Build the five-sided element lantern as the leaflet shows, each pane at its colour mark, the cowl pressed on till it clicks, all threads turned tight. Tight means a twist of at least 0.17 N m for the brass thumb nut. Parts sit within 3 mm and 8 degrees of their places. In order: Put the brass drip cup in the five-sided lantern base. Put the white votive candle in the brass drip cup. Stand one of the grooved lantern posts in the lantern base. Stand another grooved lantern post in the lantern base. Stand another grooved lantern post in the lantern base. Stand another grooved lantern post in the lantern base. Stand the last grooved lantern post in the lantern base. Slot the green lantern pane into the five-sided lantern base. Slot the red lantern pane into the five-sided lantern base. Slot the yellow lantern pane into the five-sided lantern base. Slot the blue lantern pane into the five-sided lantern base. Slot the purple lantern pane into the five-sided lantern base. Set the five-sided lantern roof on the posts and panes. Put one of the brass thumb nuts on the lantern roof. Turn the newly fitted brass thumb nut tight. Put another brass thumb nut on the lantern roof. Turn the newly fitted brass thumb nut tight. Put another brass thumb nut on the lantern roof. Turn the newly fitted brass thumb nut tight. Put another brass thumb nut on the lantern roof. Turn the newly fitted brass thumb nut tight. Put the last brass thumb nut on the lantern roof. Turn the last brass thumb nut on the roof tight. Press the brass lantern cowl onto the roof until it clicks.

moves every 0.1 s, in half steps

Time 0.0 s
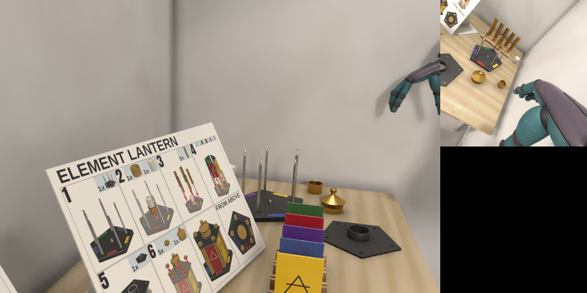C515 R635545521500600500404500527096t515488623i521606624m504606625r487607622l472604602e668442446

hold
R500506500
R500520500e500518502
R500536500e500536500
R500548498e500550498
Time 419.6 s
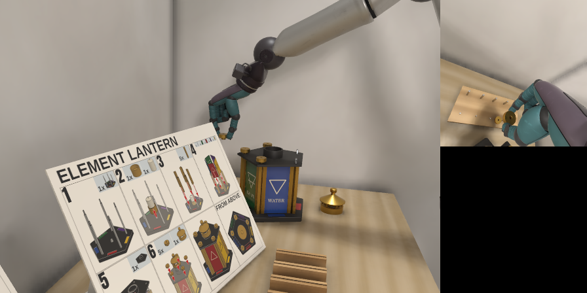C515 R504562508500600499415501552011t516525624i515559627m506544565r490542558l479541553e601467462

R653498520500592500500t500506499i501492498m500501500r500501499e515448383
R657512519500590498500t500505499i501493498m500500501r500500501l500500501e510464400
R655516519500586498500t500504499i501494498m500499503r500499503l500499502e509474420
R651518516500584498500i501495498m500499504r500499503l501499503e509482441
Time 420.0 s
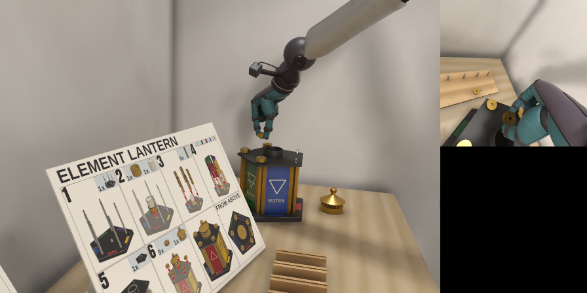C515 R533562512499600499460500592013t516524624i516559626m506544565r490542558l478541553e604459443

R635516515500574498500t500504499m500500504r500499503
R611514514501560496500t500509498i501492498m500500502
R578510508501542496500t501514497i502488497m500500499r499500500
R544508505t501520495i503483494m500500497r499501498l500501498
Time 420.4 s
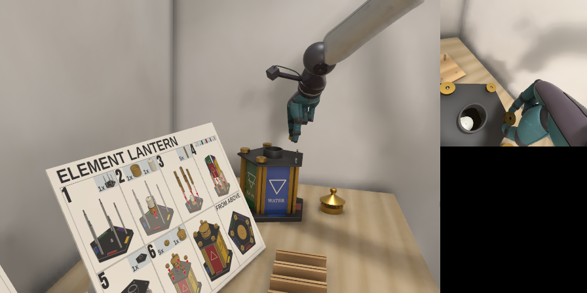C515 R553564514498600500498500600012t516524624i516559626m506544568r490541561l479540555e606457438

R518504501t501518496r500501497
Rt501513497i502485495m500500497l500500498
Rt501511498i501488496r500501497l500501498
Rt501509498i501490497m500501498
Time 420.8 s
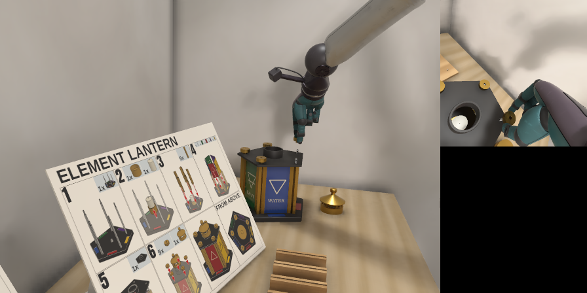C515 R555564514499600500502500600011t516525624i516559626m506544565r490542558l478541552e606457437

Rt501508499i501492498
Rt501506499i501493498r500500501
R502500500t500505499i500493498m500500502r500499502l501499502
R502500500500502500500t500504499i500494498m500499503r500499503
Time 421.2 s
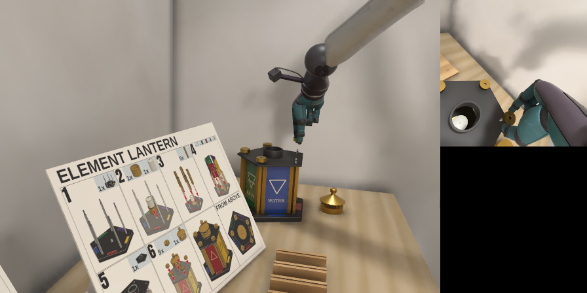C515 R555565514500600500502500600013t516524625i516559627m506545564r490542557l478542552e606457438

Rt500504499m500499504r500499503l501499503
Ri501495499m500499504r500499503l500499503
Rt500508498i501493498
Rt500511498i501491497m500500499r500500499l500500499
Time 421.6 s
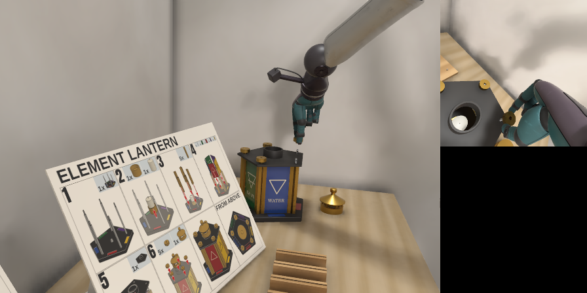C515 R555565514500600500502500600012t516524624i516559627m506543569r490541561l479540556e605457438

Rt500509498m500500497r500501498
Rt500510498r500501497l500501498
R504502501t501511498i502490497m500500497l500501498
R504506503t501513497i502488496r500501498l500501498
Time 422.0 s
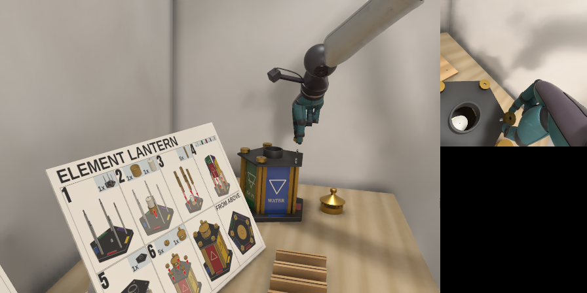C515 R555565514500600500502500600012t516524624i516559626m506544566r490542558l478541553e605457438

R504510503m500501498r500501498l500501498
R502510502t501511498m500501498
R502510502i502489497
R504510503
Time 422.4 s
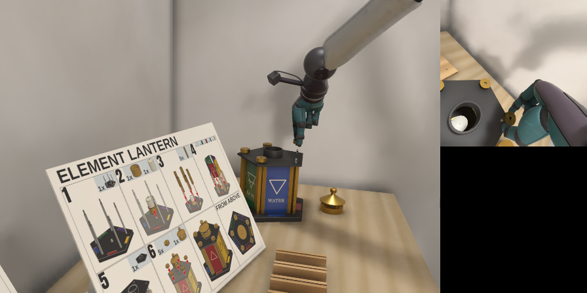C515 R555567515500600500502500600012t516524624i516559626m507545564r490543557l478542551e604458438

R504510503
R504510503t500509498i501490497
R504510503t500507499i500492498
R502512502t500505499i500493498m500500502r500500501l501499501
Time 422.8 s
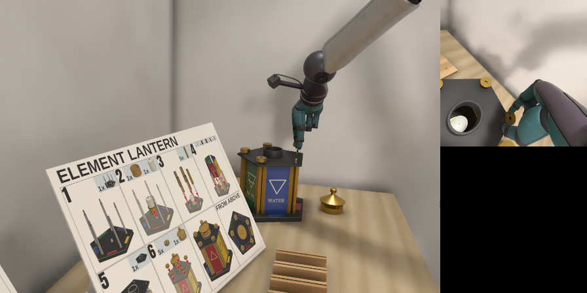C515 R555569515500600500502500600012t516525624i515559627m507545563r490543557l478542551e602459439

R502512500t500504499i501494498m500499503r500499503l501499502
R502512500t500503499m500499504r500499503l501499503
R502512498i501495499m500499504r500499503l500499503
R502512498t500508499i501493498
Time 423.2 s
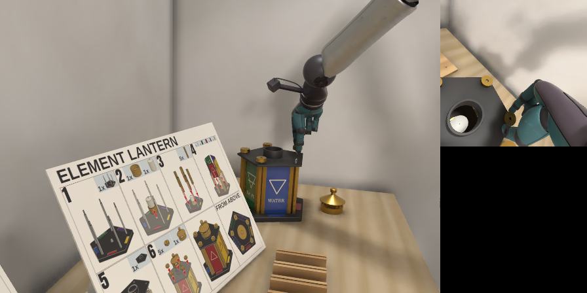C515 R555571516500600500502500600013t516523624i516559626m507543568r490541560l479540554e601459439

R502508498t501513498i502489497m500501500r499500500l501500500
Ri502487496m500500497r499501498l500501498
R502498500t501509498i502489497m500500497r500501497
R502498500i501490497m500500497l500501498
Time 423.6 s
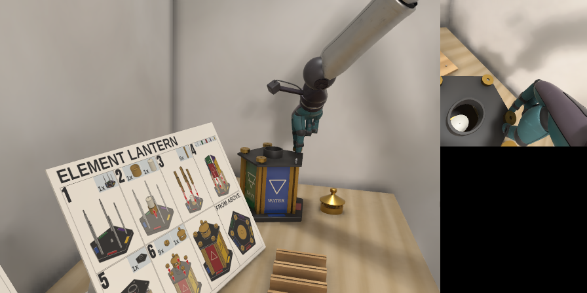C515 R555572516500600500502500600011t515525624i516559627m507544566r490542559l478541553e600460439

Rm500501498r500501498
Rt501508498
Rl500500499
hold
Ri501492498m500500501r500500501l500500501
Rt500499500i500501500m500500502
Rt500495500i500505500m500500503r500499502l501500502
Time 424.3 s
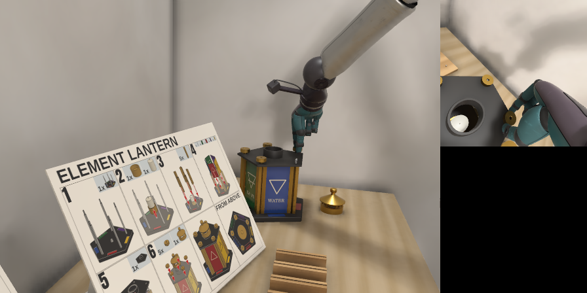C515 R555572516500600500502500600014t515523624i515561627m507545566r490543558l478542553e600460439

Rt496496500i504504500r500499502l501499502
Rt490499500i509501500m500500502r500499502l501499502
Rt486505500i513496500m500500502r500500502l500500502
Rt487507500i511493500r500500502
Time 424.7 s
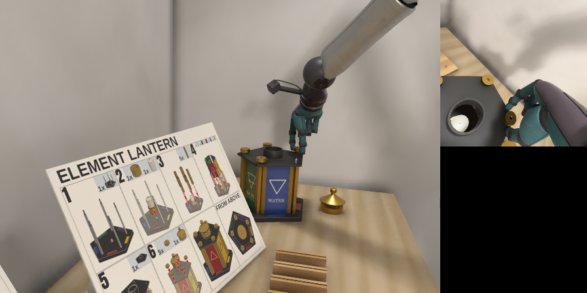C515 R555572516500600500502500600016t506522624i525562627m507545568r490542560l479541555e600460439

Rt494508500i505492499m500500502l500500501
Rt502509500i498491499r500500501l500500501
Rt508510500i494489498
Rt509506500r500500501
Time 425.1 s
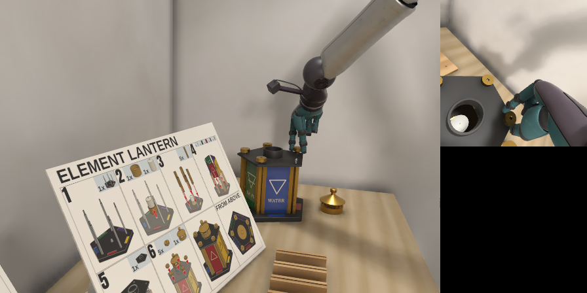C515 R555572516500600500502500600003t502530625i529553627m507545570r490542562l478541556e600460439

Rt509505500i495492498
Rt509505499i495493497m500500501l501500501
Rt509506499i494493497
R502500498t510506499i494494497
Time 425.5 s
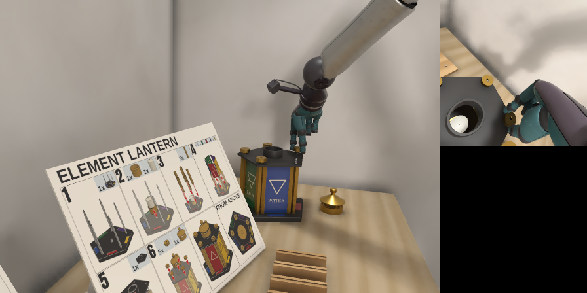C515 R555572516500600500502500600006t503528624i525554627m507545571r490542563l479541557e600460440

Rt512507498i494494497
Rt512508498i494494497
Rt512509498i495493497
Rt511511498i496493497
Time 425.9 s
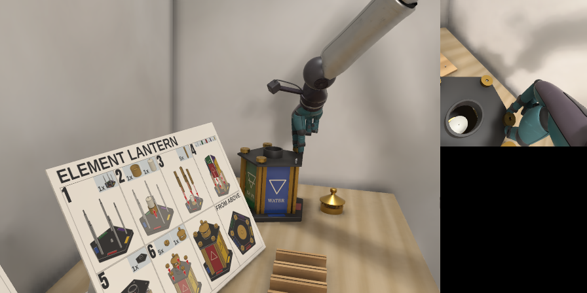C515 R555572516500600500502500600012t511523625i518557627m507545571r490542563l479541557e600460440

Rt506501500i497502500
Rt503499499i498505499
Rt501497499i499506499
Rt499497500i502504499
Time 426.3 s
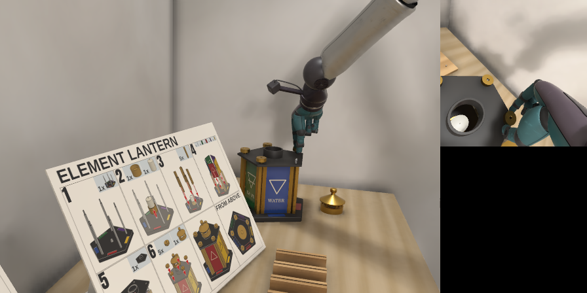C515 R555572516500600500502500600017t515521624i515562626m507545571r490542563l479541557e600460439

Rt493499500i507501500r500500501
Rt487503500i512497500
Rt486507500i513494500
Rt492508500i508493500
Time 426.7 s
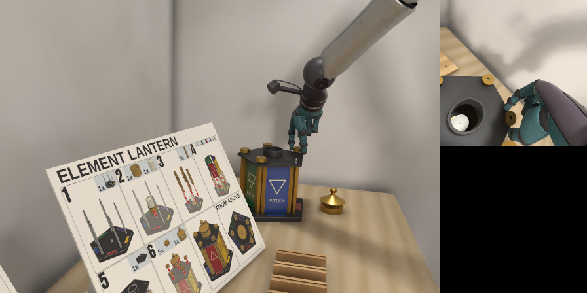C515 R555572516500600500502500600012t501525624i530559627m507545571r490542564l479541557e600460439

Rt500509500i501492499
Rt506510500i495490498
Rt508510499i493489497
Rt508506500i494492498
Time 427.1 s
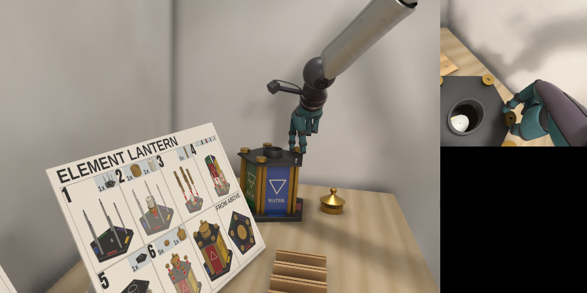C515 R555572516500600500502500600003t502531625i528554627m507545571r490542564l479541557e600460439

Rt508505499
Rt509505499i495493497
Rt510505499i495493497
Rt511506499i494494497
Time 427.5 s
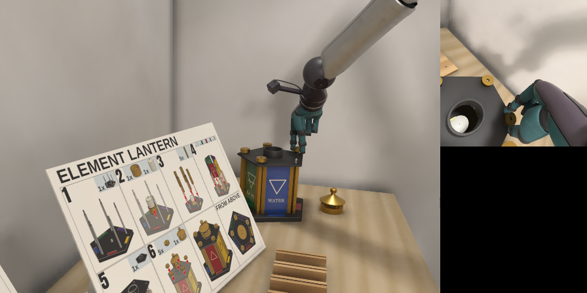C515 R555572516500600500502500600007t505527624i525554627m507545571r490542564l479541557e600460439

Rt512507498i494494497
Ri494494497
Rt511510498i496493497
Ri497492497
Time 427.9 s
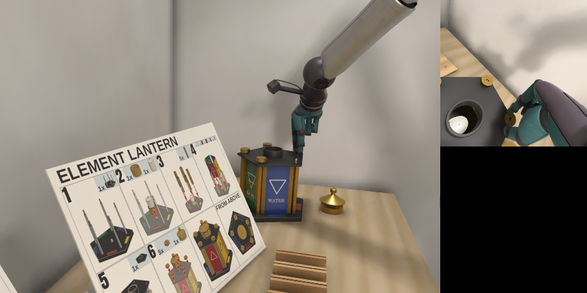C515 R555572516500600500502500600013t512523625i518557627m507545571r490542564l479541557e600460439

Rt504500500i497503500
Rt503497499i499506499
Rt501497499i501506499
Rt496499499i505503499
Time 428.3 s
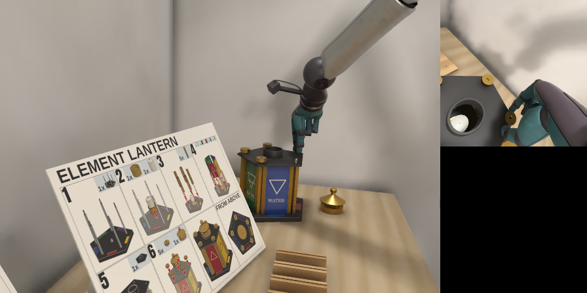C515 R555572516500600500502500600018t515520624i517562626m507545571r490542564l479541557e600460439

Rt489502500i510500500
Rt486506500i513495500
Rt488507500i510494500
Rt496508500i504492499
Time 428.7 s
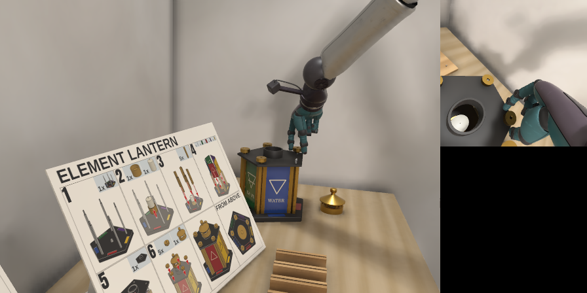C515 R555572516500600500502500600010t500526624i531558627m507545571r490542564l479541557e600460439

Rt504509500i497491499
Rt508510500i493489498
Rt509506500
hold
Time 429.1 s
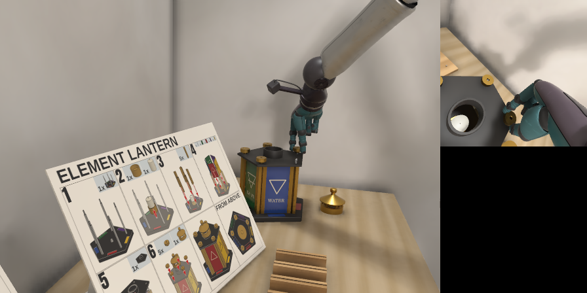C515 R555572516500600500502500600004t503530625i528554627m507545571r490542564l479541557e600460439

Rt508505499i495493497
Rt509505499i494494497
Rt510506499i494494497
Rt511506498i494493496
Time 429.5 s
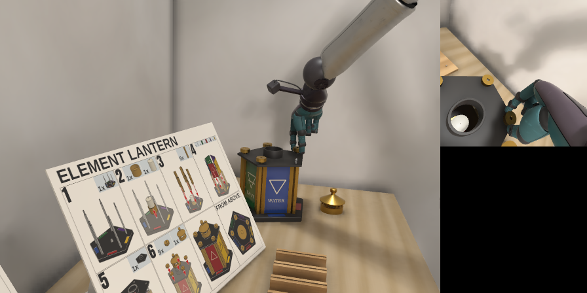C515 R555572516500600500502500600008t506528625i524557627m507545571r490542564l479541557e600460439

Rt511507498i495492497
Ri495491497
Rt508509498
Rt503499500i497500500
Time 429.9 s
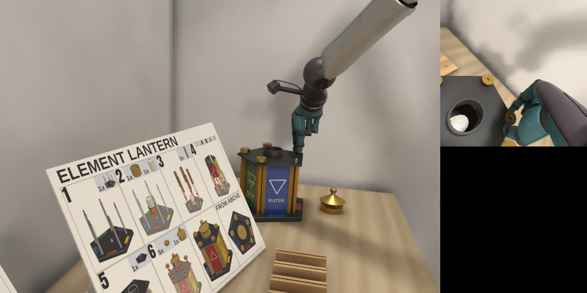C515 R555572516500600500502500600012t514525625i516560627m507545571r490542564l479541557e600460439

Rt502497500i499503500
Rt501495500i500504500
Rt498497499i503503499
Rt491500500i508500500
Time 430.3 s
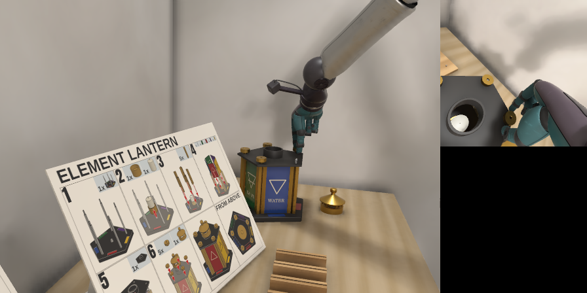C515 R555572516500600500502500600018t514520624i518563627m507545571r490542564l479541557e600460439

Rt486504500i512496500
Rt486507500i512493500
Rt493508500i506493500
Rt501509500i500492499
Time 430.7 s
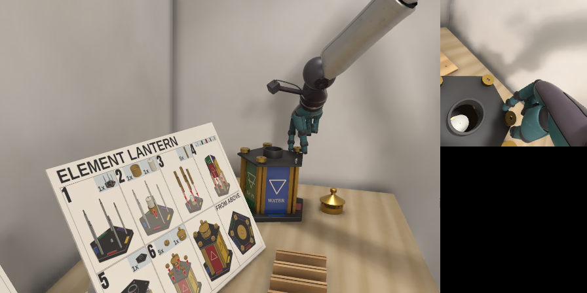C515 R555572516500600500502500600008t499528624i531557627m507545571r490542564l479541557e600460439

Rt507510499i494489497
Rt508509499i493489497
Rt509505500i495493498
Ri495493498
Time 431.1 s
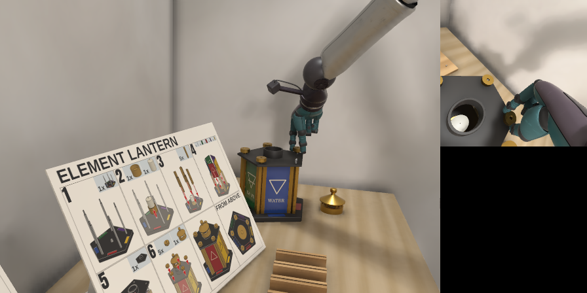C515 R555572516500600500502500600004t503530625i528554627m507545571r490542564l479541557e600460439

Rt510505499i495493497
Rt510505499i494493497
Rt511506498i494493496
Rt511507498i494493497
